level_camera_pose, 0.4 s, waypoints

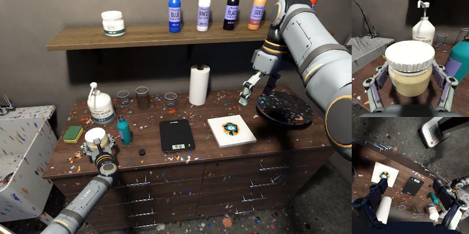R 240 337 450, -8 99 -7, -81 -10 -57, 106. L -356 646 550, -49 17 85, 87 1 50, 91. Head 21 42. Camera 1621, 0 67 74, 100 0 0
R560584362492599493419490443106 L411662387451517585587501550091 E500500

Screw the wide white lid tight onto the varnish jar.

R562591363493599493434490426106 L447660374491517598600500509081
